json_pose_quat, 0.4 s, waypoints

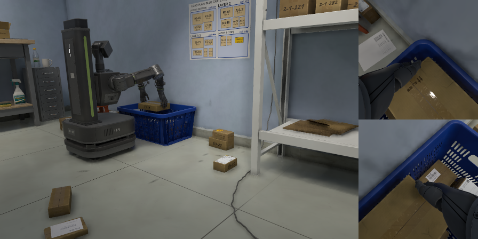R 632 -22 292, 13 71 -69, 16 -71 -69, 19, tips 50 78 70, 26 107 93, 4 113 100, -18 106 95, -39 91 82. L 637 143 292, 11 -72 -69, -18 -70 69, 17, tips 50 -79 71, 27 -106 94, 5 -112 101, -17 -105 96, -38 -90 83. Base. Camera -1056 -1753 673, 73 65 -22, 66 -75 -3
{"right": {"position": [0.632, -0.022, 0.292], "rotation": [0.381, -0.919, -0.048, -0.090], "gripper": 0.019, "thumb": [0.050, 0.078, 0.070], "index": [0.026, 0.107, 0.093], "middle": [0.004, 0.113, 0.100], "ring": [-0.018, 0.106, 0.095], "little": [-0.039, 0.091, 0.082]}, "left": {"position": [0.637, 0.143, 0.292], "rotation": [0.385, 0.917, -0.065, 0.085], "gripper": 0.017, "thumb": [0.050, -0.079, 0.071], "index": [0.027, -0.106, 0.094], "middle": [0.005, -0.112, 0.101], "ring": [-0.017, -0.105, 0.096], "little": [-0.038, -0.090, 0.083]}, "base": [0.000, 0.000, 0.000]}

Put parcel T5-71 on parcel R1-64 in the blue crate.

{"right": {"position": [0.633, -0.016, 0.232], "rotation": [0.389, -0.916, -0.044, -0.093], "gripper": 0.004, "index": [0.025, 0.102, 0.096], "middle": [0.004, 0.108, 0.103], "ring": [-0.018, 0.100, 0.099], "little": [-0.038, 0.085, 0.085]}, "left": {"position": [0.637, 0.138, 0.233], "rotation": [0.392, 0.914, -0.064, 0.087], "gripper": 0.002, "index": [0.026, -0.100, 0.097], "middle": [0.005, -0.107, 0.103], "ring": [-0.017, -0.102, 0.098], "little": [-0.037, -0.087, 0.084]}}
